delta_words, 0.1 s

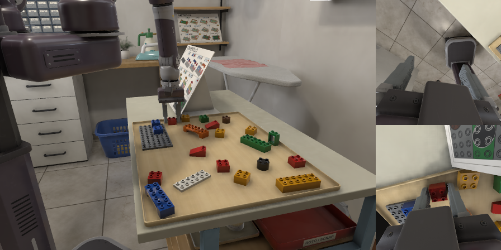R -68 339 921, 0 100 -1, 99 0 17, 39. L -411 50 1131, 0 100 -1, 68 0 -73, 94. Base. Camera 362, -1 37 93, 100 2 0

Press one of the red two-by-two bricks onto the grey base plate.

R right 0 tipaway 0 L near 1 B500500500
